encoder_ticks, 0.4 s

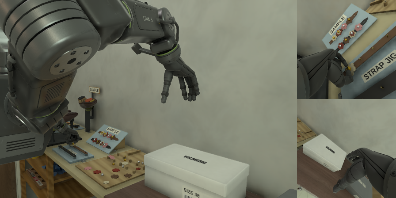R joints 36 121 -12 124 112 -64 26, 372 -371 419, 0 0 -100, 100 0 0, 81, tips 13 -10 103, 18 89 104, 3 90 105, -11 90 102, -24 88 86. L joints 82 83 -118 89 64 -15 27, 476 514 34, 7 6 -100, -100 1 -7, 6, tips 15 -25 91, 16 -50 92, 6 -37 56, -9 -35 50, -18 -34 45. Torso joints 758. Base. Camera -104 -767 494, 68 72 -13, 73 -68 2
2462,3427,1916,3457,3318,1321,2340,81,13,-10,103,18,89,104,3,90,105,-11,90,102,-24,88,86,2978,2995,709,3058,2781,1881,2351,6,15,-25,91,16,-50,92,6,-37,56,-9,-35,50,-18,-34,45,758,0,0,2048

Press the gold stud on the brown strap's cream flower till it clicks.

2463,3428,1916,3457,3318,1321,2340,81,13,-10,103,18,89,104,3,90,105,-11,90,102,-24,88,86,3021,2986,692,3030,3038,1826,2123,4,15,-27,91,16,-51,92,6,-37,62,-9,-35,54,-18,-34,46,758,0,0,2048
